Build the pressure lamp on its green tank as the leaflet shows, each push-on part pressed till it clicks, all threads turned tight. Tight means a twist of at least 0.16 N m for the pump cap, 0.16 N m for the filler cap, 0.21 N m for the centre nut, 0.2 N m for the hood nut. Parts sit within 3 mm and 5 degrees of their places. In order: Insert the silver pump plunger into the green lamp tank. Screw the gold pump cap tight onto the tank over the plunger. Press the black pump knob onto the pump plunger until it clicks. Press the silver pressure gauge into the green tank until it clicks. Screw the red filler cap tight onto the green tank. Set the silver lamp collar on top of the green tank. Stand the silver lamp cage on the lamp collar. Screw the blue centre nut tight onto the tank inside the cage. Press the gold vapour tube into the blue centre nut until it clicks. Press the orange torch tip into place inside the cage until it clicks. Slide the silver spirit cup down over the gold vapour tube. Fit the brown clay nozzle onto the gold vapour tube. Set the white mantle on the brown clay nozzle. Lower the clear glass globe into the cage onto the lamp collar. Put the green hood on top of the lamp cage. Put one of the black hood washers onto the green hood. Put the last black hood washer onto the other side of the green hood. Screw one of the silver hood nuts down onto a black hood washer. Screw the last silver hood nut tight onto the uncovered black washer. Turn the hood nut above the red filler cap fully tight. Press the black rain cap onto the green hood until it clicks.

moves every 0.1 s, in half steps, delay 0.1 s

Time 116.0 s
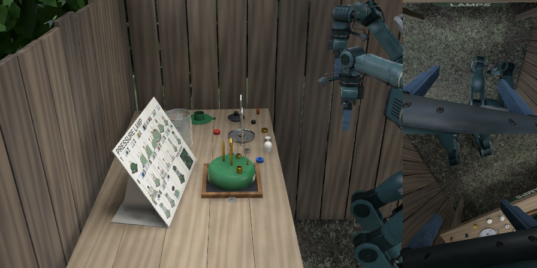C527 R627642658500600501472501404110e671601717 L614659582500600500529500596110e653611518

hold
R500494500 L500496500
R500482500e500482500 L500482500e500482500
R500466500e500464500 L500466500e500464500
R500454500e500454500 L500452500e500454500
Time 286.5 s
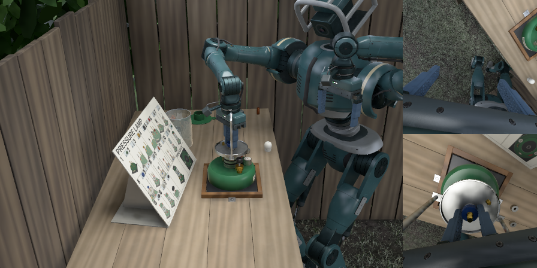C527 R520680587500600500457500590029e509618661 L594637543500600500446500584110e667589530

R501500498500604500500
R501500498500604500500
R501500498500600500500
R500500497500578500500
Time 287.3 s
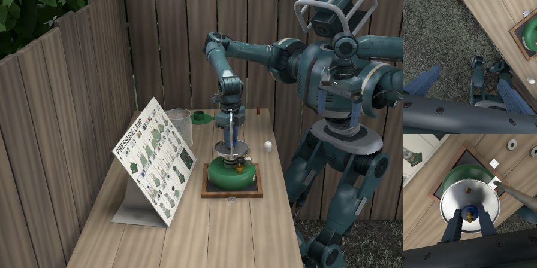C527 R520680587500600500568500574029e510612661 L594637543500600500446500584110e667589531

R500500497500532500500
R500500497500520500500
hold
hold
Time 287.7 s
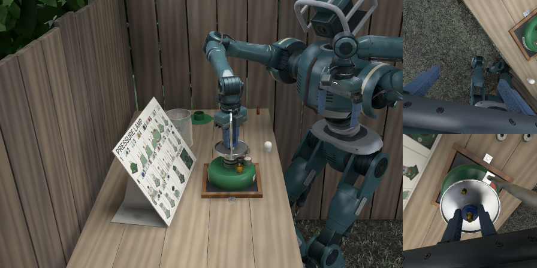C527 R520680587500600500578500562029e511612661 L594637543500600500446500584110e667589531

R500500500500500500500
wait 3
R500500497500456500510
R500500497500412500505
R500500497500396500500
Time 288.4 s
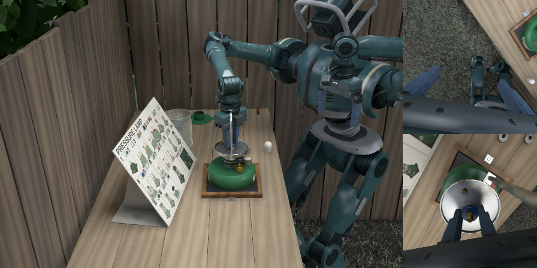C527 R520680587500600500570500571029e510612661 L594637543500600500446500584110e667589531

R500500500500396500500
R502500501500396500500
R500500500500396500500
R500500500500394500500
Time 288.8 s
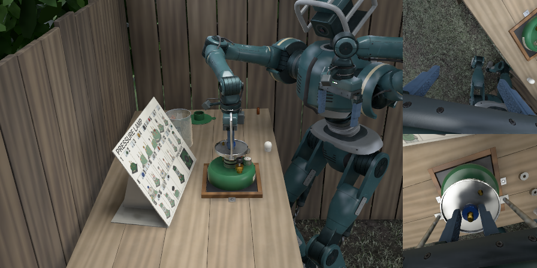C527 R520680587500600500501500600034e509616661 L594637543500600500446500584110e667589531

R499502502500394500500e498508503
R500500500500396500500
R500500500500396500500
R500500500500396500500
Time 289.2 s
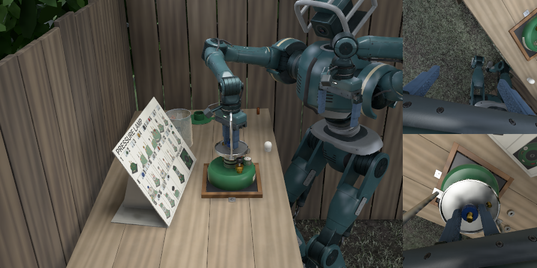C527 R520680587499600500430500572034e508618661 L594637543500600500446500584110e667590531

R500500500500410500491
R500500500500482500500
R500502500500560500500
R500502500500598500500
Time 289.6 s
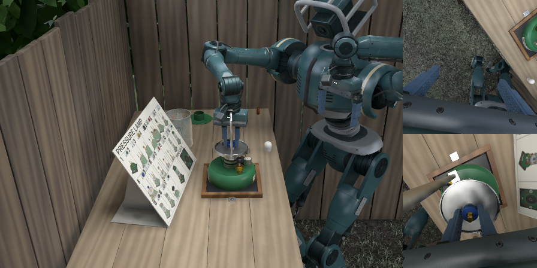C527 R520680587499600500404500528029e508620661 L594637543500600500446500584110e667589531

R500502500500606500500e504480501
R500502500500606500500
R500502500500604500500
R500500500500604500500
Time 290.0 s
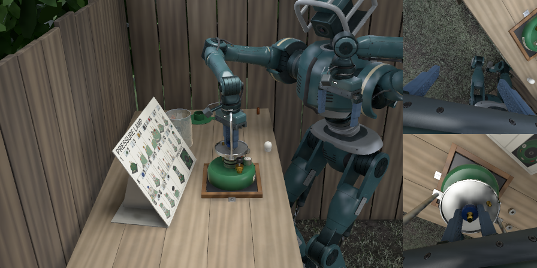C527 R520680587500600500449500586029e509617661 L594637543500600500446500584110e667589531

R501500498500604500500
R501500498500606500500
R501500498500606500500
R501500498500604500500
